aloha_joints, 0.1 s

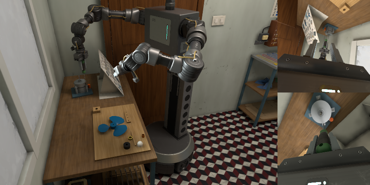R joints 100 33 -115 79 -72 12 14, 596 -324 228, 0 0 -100, -84 -54 0, 33. L joints 71 42 -63 102 -63 17 61, 529 114 327, 0 -78 -62, 100 0 0, 40. Torso joints 848. Base. Camera 1038 1063 842, -48 -71 -52, -82 57 -2
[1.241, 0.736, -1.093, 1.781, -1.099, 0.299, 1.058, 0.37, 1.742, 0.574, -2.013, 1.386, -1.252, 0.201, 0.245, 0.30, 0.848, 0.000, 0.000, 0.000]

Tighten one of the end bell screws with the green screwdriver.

[1.243, 0.733, -1.094, 1.776, -1.100, 0.301, 1.056, 0.37, 1.730, 0.571, -2.009, 1.379, -1.252, 0.194, 0.808, 0.18, 0.847, 0.000, 0.000, 0.001]
